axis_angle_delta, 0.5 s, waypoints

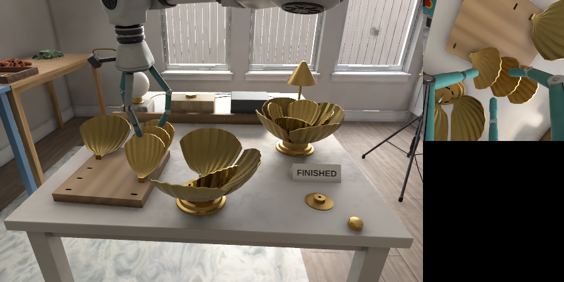R 497 -183 152, 10 -2 -99, 98 -17 10, 63, tips 0 -38 200, 33 19 200, -33 19 200. Base. Camera -160 -340 418, 90 -1 -43, -2 -100 -1

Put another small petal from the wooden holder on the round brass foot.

position: -1.2 0.4 -4.6; rotation: -0.14 -0.23 0.96 1.7; gripper: 6.3; thumb: 0.0 0.1 0.0; index: -0.1 0.0 0.0; middle: 0.0 0.0 0.0
base: 0.0 0.0 0.0
